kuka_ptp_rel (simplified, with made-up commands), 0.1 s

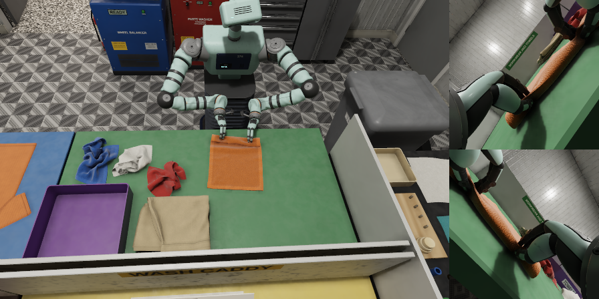R joints 70 42 -87 127 26 -127 140, 499 -76 821, 64 -7 -77, 77 7 63, 4, tips 14 32 103, 18 48 105, 4 49 104. L joints 89 49 -106 126 17 -102 143, 523 73 819, 63 -7 -77, -74 24 -63, 6, tips 13 -33 103, 18 -51 105, 3 -52 104. Torso joints 162. Base. Camera 1381 -171 1953, -58 8 -81, 6 100 5

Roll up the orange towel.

R: PTP_REL {A1 0.16, A2 0.14, A3 0.32, A4 0.08, A5 0.66, A6 0.38, A7 -0.27}
R: GRIP(0.0)
R: SET_thumb({thumb_x -0.5, thumb_y -1.2, thumb_z 0.6})
R: SET_index({index_x 0.9, index_y 1.2, index_z 0.8})
L: PTP_REL {A1 0.34, A2 0.15, A3 0.08, A4 0.04, A5 0.56, A6 0.65, A7 -0.30}
L: GRIP(0.0)
